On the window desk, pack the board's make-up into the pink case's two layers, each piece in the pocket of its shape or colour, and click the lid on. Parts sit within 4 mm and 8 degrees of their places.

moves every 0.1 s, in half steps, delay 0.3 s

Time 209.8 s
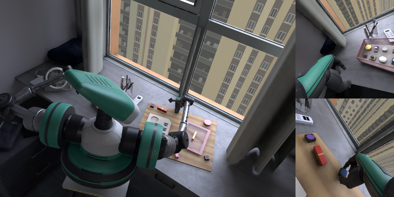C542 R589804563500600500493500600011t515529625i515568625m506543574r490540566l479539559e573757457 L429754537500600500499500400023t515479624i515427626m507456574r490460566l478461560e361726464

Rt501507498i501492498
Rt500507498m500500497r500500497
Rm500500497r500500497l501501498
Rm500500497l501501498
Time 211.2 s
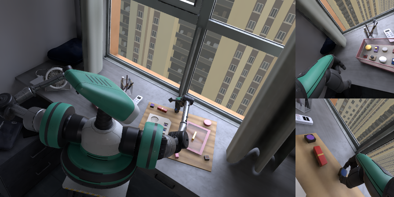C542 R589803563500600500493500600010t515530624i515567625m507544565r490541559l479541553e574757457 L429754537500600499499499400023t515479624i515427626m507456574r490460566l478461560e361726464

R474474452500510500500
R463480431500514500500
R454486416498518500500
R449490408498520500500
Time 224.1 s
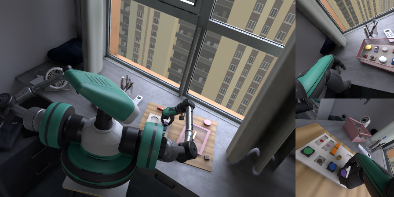C542 R568803528500600500404500529011t515527624i515564626m507544566r490541559l478540553e583760443 L429754537500600500499500400023t515479624i515427626m507456574r490460566l478461560e361726464

Rt501500500i500499500
Rt500499500i500501500
Rt500499500i500502500
Rt500498500i500503500
Rt500497500i500503500
Rt500492500i500511500m500500502r500500502l500500502
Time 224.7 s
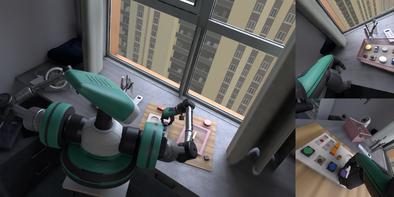C542 R568803528500600500404500529014t515525625i515565626m507544566r490541559l478540553e583760443 L429754537500600500499500400023t515479624i515427626m507456574r490460566l478461560e361726464

Rt500488500i500518499m500500505r500499504l501498503
Rt500485500i500524498m499500506r500499504l501498503
Rt500483500i500521499m499500506r500500504l501499503
R500500500t500485500i500513500r500501503l500500502
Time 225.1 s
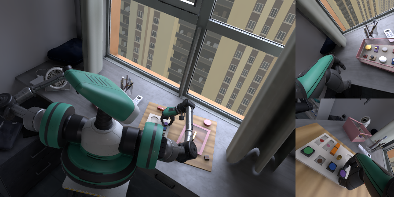C542 R568803528500600500404500529022t515520625i515572626m507544567r490541560l478540554e583760443 L429754537500600500499500400023t515479624i515427626m507456574r490460566l478461560e361726464

Ri500504501r500500502
Rm500500501r500500502l500500501
Rl500500501
hold
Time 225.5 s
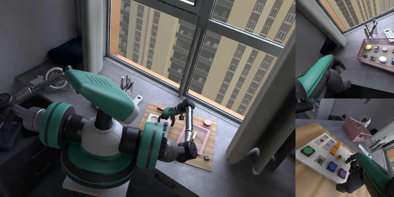C542 R568803528500600500404500529054t515501625i515596625m506544573r490541565l479539558e583760443 L429754537500600500499500400023t515479624i515427626m507456574r490460566l478461560e361726464

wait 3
R500492500
R500478500
R499470508502500498500
R498470520506502498500
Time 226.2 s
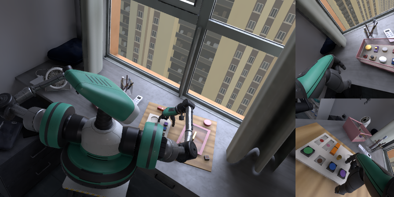C542 R568803528500600500404500529056t515498625i515595625m506544574r490540566l479539559e583760443 L429754537500600500499500400023t515479624i515427626m507456574r490460566l478461560e361726464

R493476542510506497500
R491482565514510495500
R488488583517512493500
R489494593521514492500
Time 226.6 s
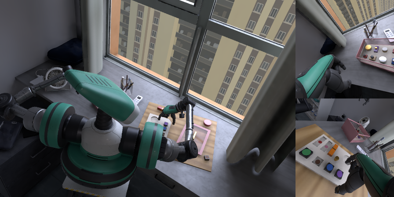C542 R568798531501600502404500529056t515498625i515595625m506544574r490540566l479539559e583758445 L429754537500600500499500400023t515479624i515427626m507456574r490460566l478461560e361726464

R487498593521514492500
R487504585519514491500
R490508571517512493500
R494514550512508495500
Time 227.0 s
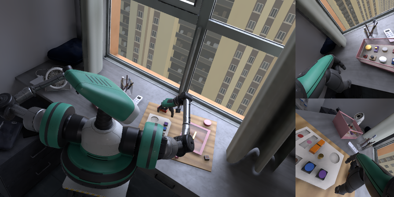C542 R565796548506599514407500538056t515498625i515595625m506544574r490540566l479539559e577756455 L429754537500600500499500400023t515479624i515427626m507456574r490460566l478461560e361726464

R498514530508506497500
hold
hold
R500500500
